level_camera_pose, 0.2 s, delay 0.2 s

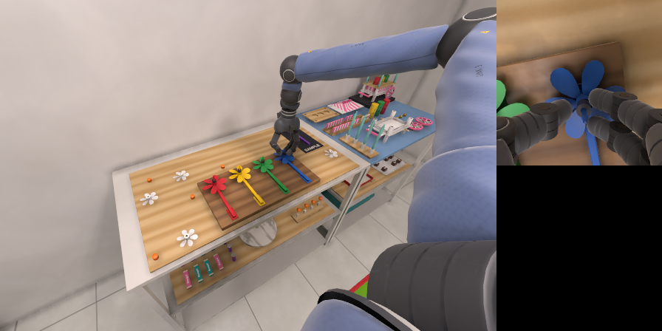R 161 577 758, 0 100 0, 96 0 27, 15, tips 0 -19 177, 15 19 178, -15 19 178. Base. Head -28 41. Camera 660, 0 66 75, 100 0 0
R540644439500600500596500527015t500500500i500500500m500500500 B500500500 E500500

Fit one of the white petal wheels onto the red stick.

R540641439500600500596500527019t500496500i500503500m500501500
